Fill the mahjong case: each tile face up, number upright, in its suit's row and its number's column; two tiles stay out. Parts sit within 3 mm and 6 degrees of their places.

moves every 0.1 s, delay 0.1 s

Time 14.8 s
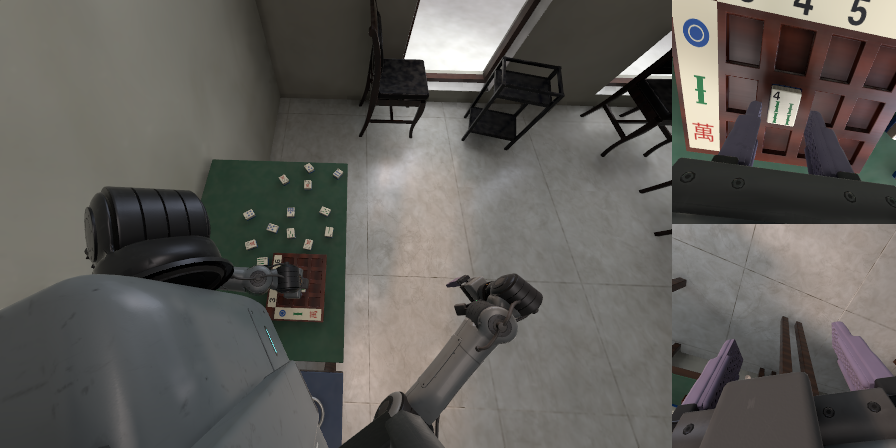C569 R597680256500600500551500414094e534641193 L467717270500600500505500600051e384625270 E559569

hold
L500506500
L500512500501500500500
L500514500
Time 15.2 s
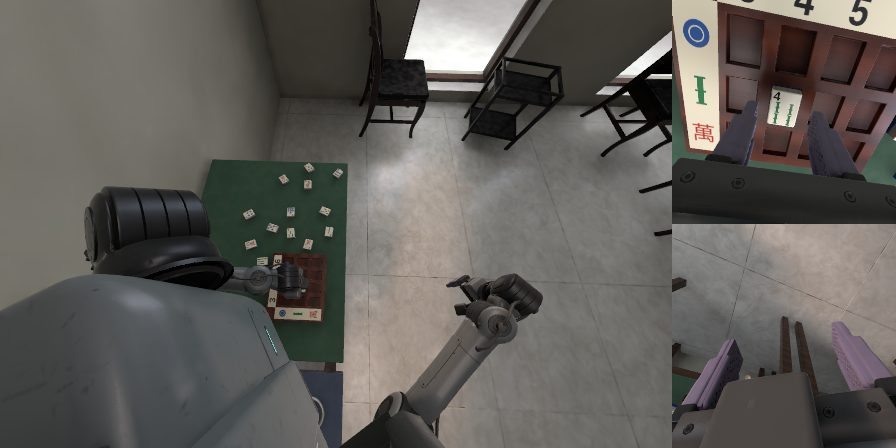C569 R597680256500600500551500414094e534641193 L466718270500600500505500600051e384626269 E559569

L500513500500500500460
L500510499500500500460
L500507499500500500460
L500503501500500500460
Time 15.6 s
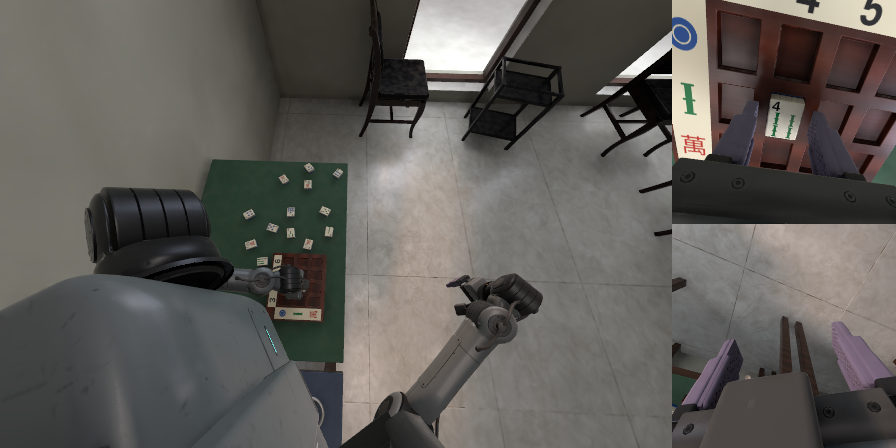C569 R597680256500600500551500414094e534641193 L467723269500600500505500600047e386627270 E559569

L500501500500500500467
hold
hold
hold
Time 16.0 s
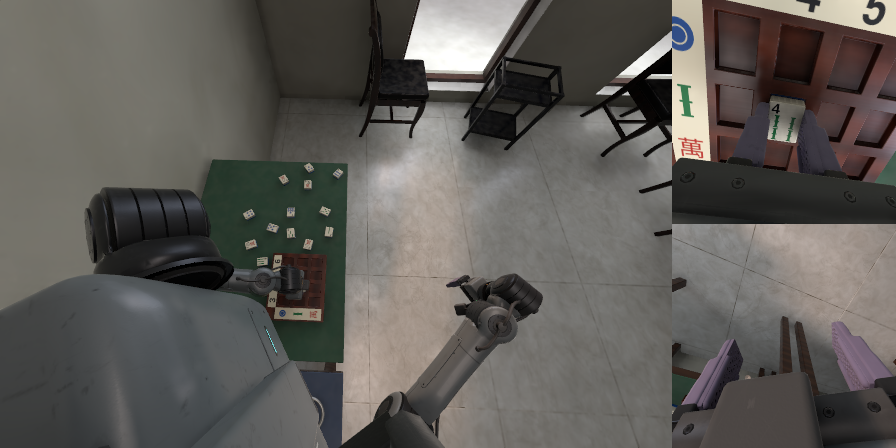C569 R597680256500600500551500414094e534641193 L467724270500600501505499600031e386628270 E559569

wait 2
L500490500
L500480500
L500480500
L500486500
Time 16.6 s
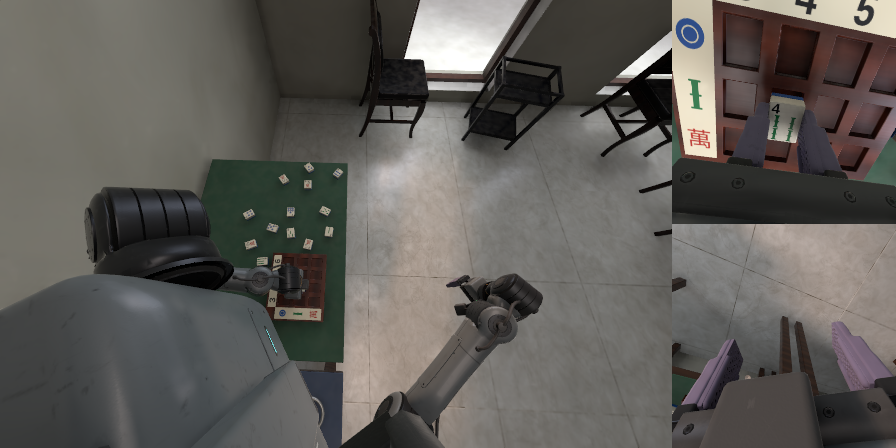C569 R597680256500600500551500414094e534641193 L466718270500600500505500600031e384626272 E559569

L501496501500499500500
L501503500
L501504500
hold
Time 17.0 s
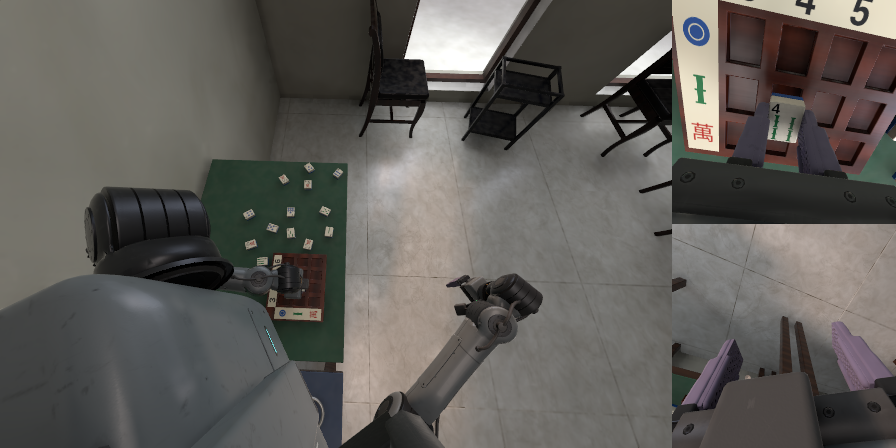C569 R597680256500600500551500414094e534641193 L467717270500600500504500600031e384626271 E559569

hold
hold
L499505500
L498509499
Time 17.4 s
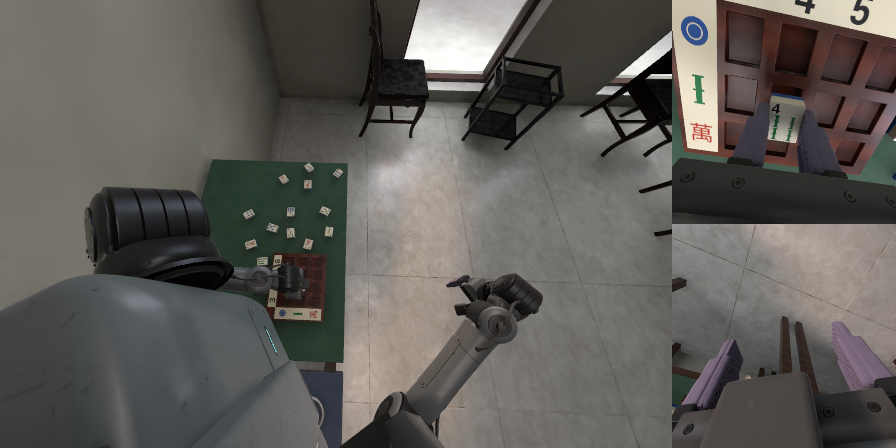C569 R597680256500600500551500414094e534641193 L467718270500600500504500600031e384626271 E559569

L499510499
L500510500
L500508501
L500506500
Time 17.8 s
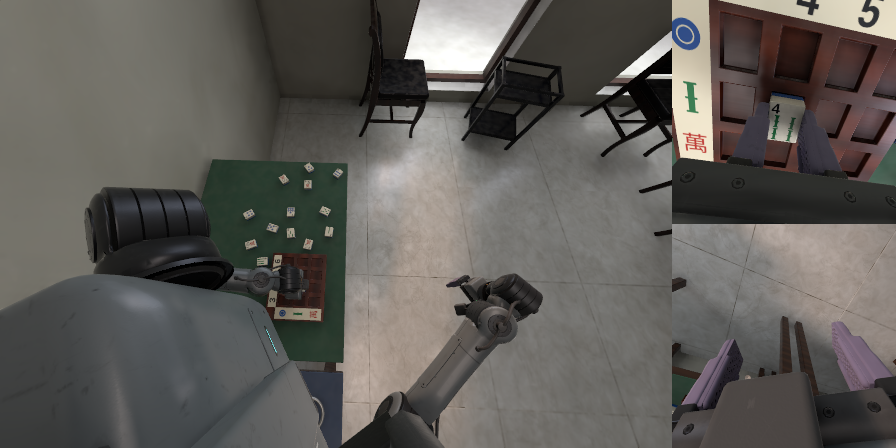C569 R597680256500600500551500414094e534641193 L466723270500600500504500600031e385627270 E559569

L500505500
L500503500499500500510
L500501500499500500508
hold
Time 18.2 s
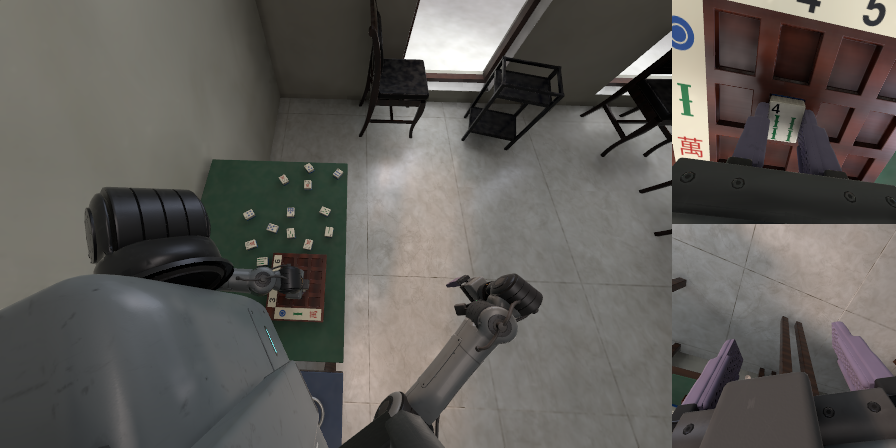C569 R597680256500600500551500414094e534641193 L466724270500600500504500600031e386627269 E559569

hold
hold
hold
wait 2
L500496500
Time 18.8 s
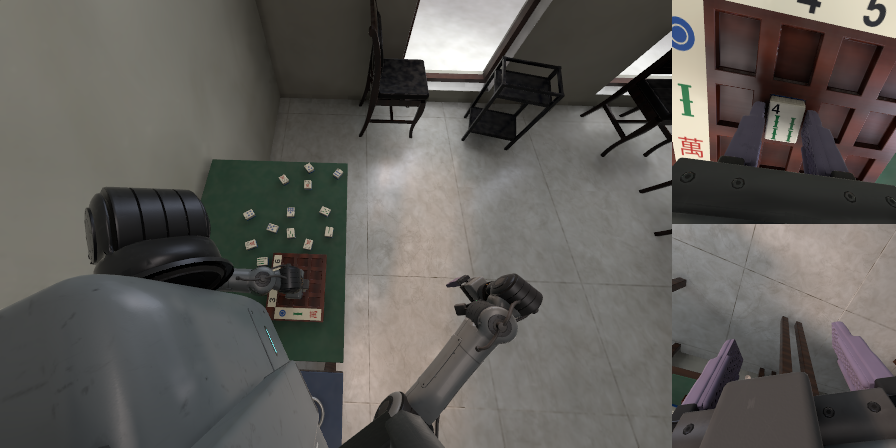C569 R597680256500600500551500414094e534641193 L466724270500600500504500600039e386627268 E559569

L500491500500501500500
L498489505501505500500
L497489512501510500512
L495492524500515500500
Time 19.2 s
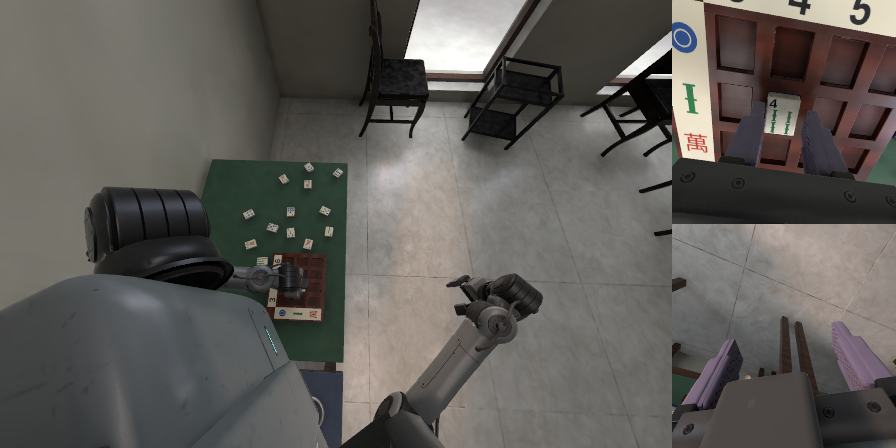C569 R597680256500600500551500414094e534641193 L466720271500600500509500600039e385626270 E559569

L493495533499518500500
L490498542500519500500
L488500549500519500500
L488500551500519500500
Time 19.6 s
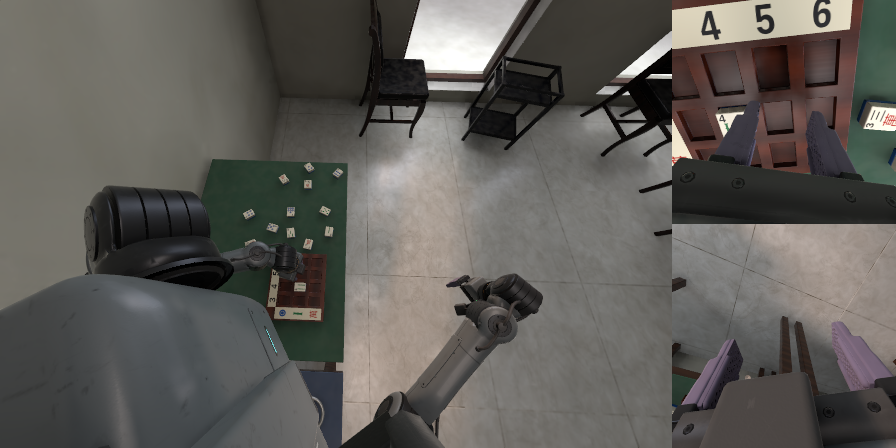C569 R597680256500600500551500414094e534641193 L462718287500600500536500593051e385626260 E559569

L487500550500519500500
L487501551500519501500
L487502551500519501500
L489503546500519500500e508510535
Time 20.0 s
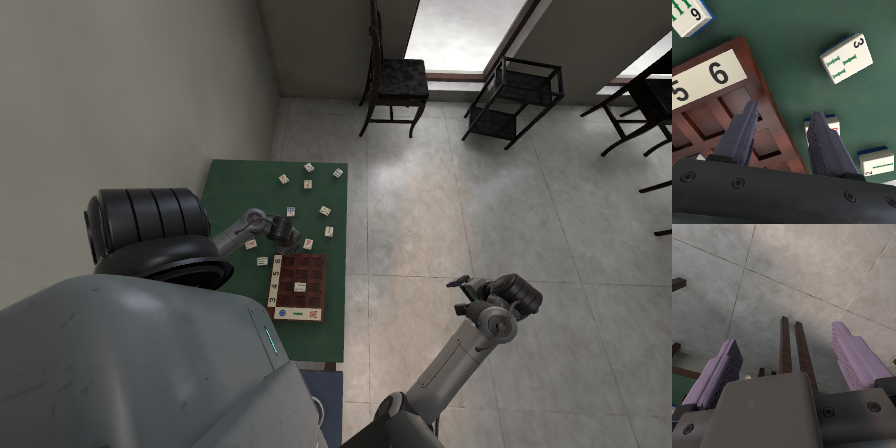C569 R597680256500600500551500414094e534641193 L457719310500600500561500579051e397635258 E559569

L490504540500519500500e501504536
L493504529500519500500
L496503519500519500500
L498502508501524500500
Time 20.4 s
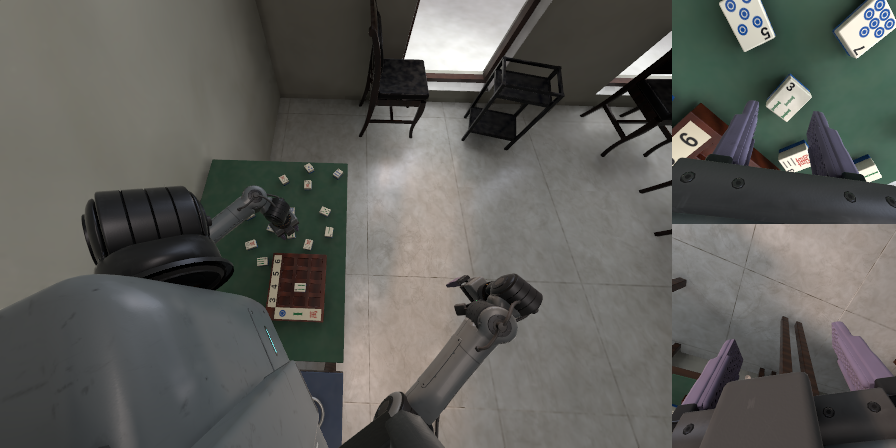C569 R597680256500600500551500414094e534641193 L453720325500600500581500558051e398637273 E559569

L499500502501528500500
L500500499500528500500e490491517
L501500500500524500500
L500500500500514500500
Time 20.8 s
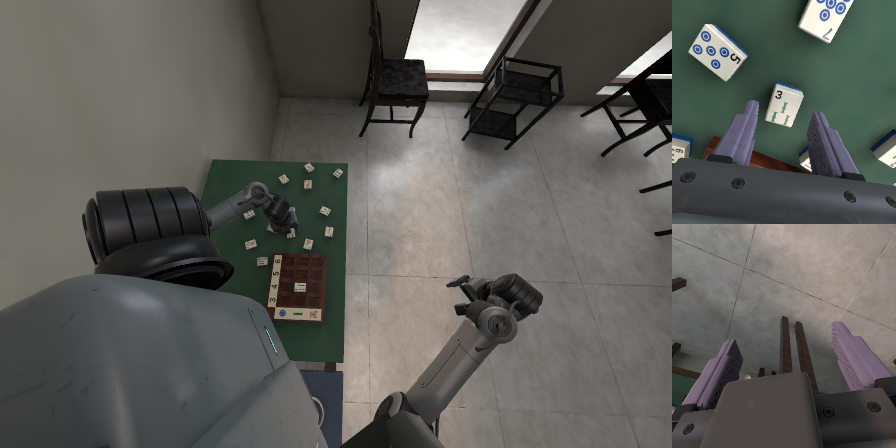C569 R597680256500600500551500414094e534641193 L453721327500600500598500518051e393632284 E559569

L499500499500505500500
L500500499
hold
hold
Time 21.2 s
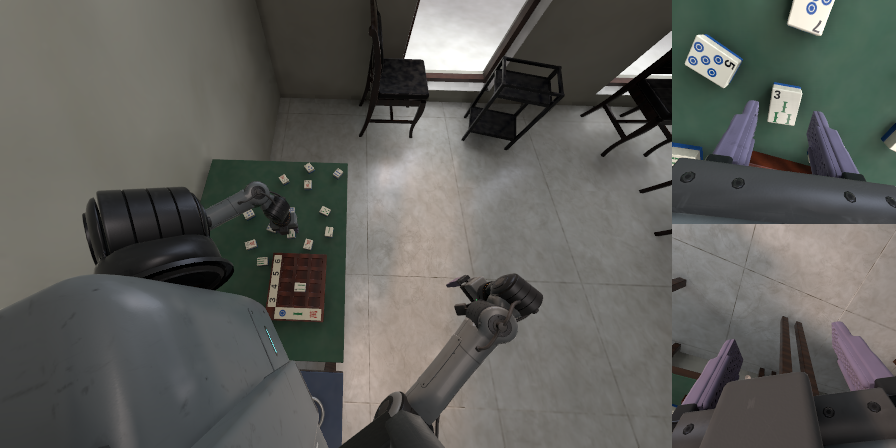C569 R597680256500600500551500414094e534641193 L453721326500600500599500513051e392631285 E559569

hold
L499506501
L499512501
L499514501
L500513500500500500460
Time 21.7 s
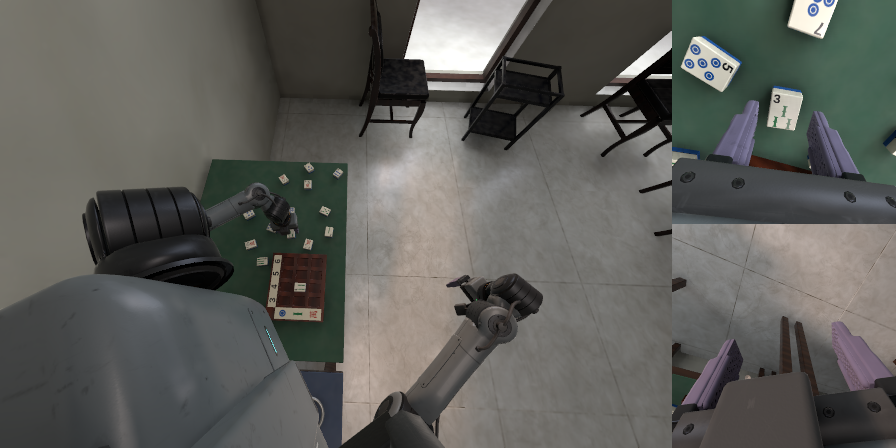C569 R597680256500600500551500414094e534641193 L453724327500600500599500513051e392632285 E559569

L500510500500500500460
L500507500500500500460
hold
L500501500500500500460
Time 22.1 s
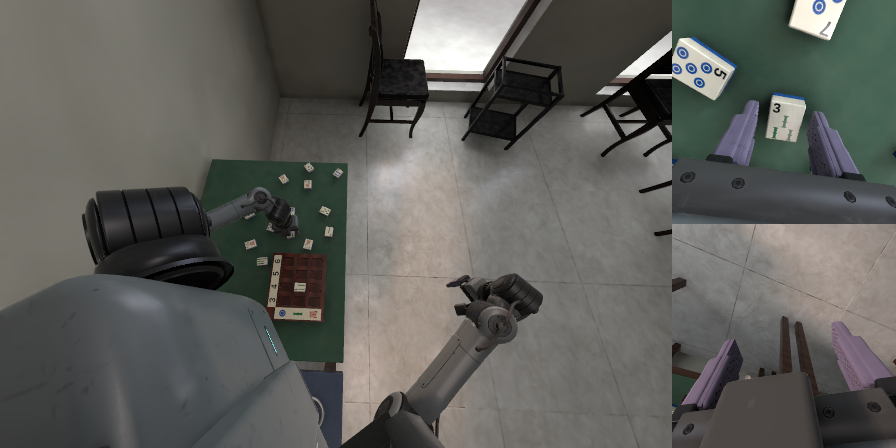C569 R597680256500600500551500414094e534641193 L453728327500600500599500513041e393632286 E559569

L500500500500500500466
hold
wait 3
L500493500500495500500
L500485499500490500500
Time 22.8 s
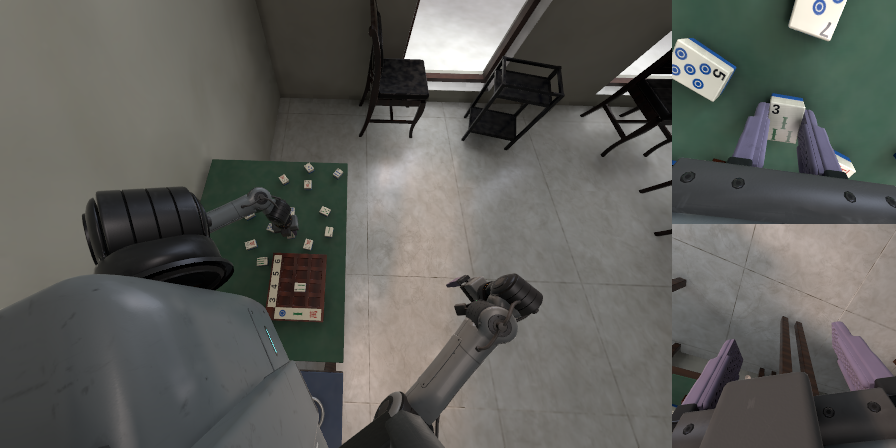C569 R597680256500600500551500414094e534641193 L453728327500600500599500513031e393632286 E559569

L501482495500486500500e504505483
L502482490500484500500e506507479
L504483483500483500500e506506476
L504486476500482500500
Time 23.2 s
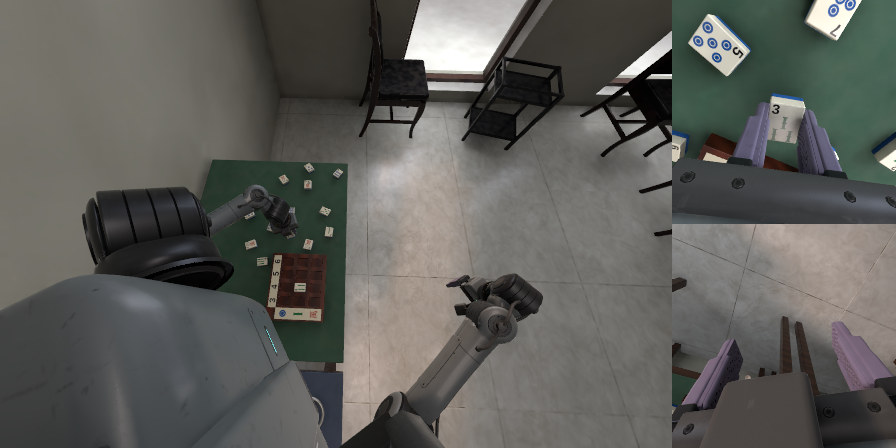C569 R597680256500600500551500414094e534641193 L453721324500600500595499532031e394634279 E559569

L506490468500482500500
L508494462500482500500
L508497460499482500500
L508499461500482500500
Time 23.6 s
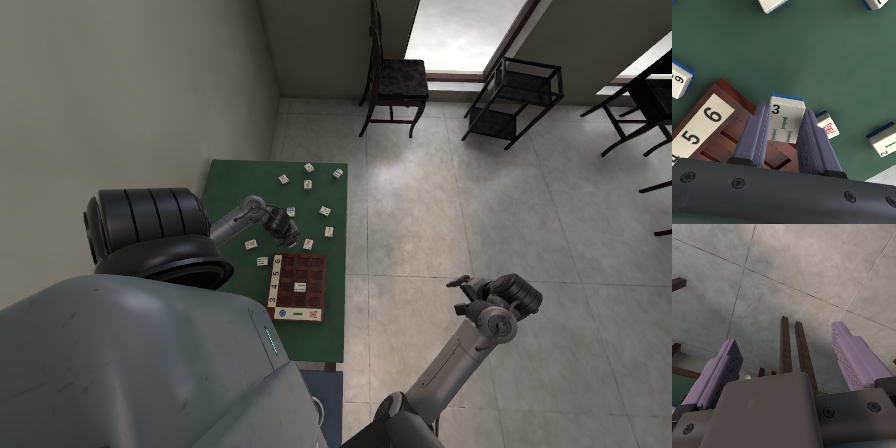C569 R597680256500600500551500414094e534641193 L456716311500600501582500557031e395634265 E559569

L508500461500483500500
L507500461500483500500
L508500462500483500500
L508500462500482500500
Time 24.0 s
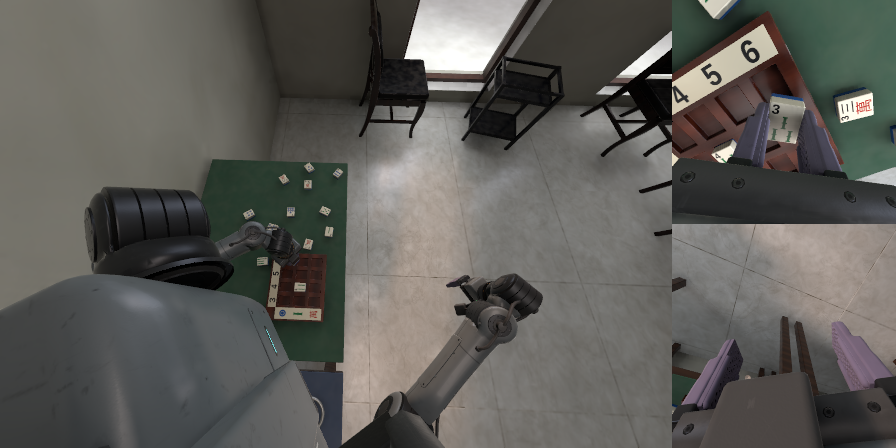C569 R597680256500600500551500414094e534641193 L460716291500600500561500579031e387626257 E559569

L508500461500482499500
L507500461500482499500
L507501461500482500500
L508502461500482500500e506507535
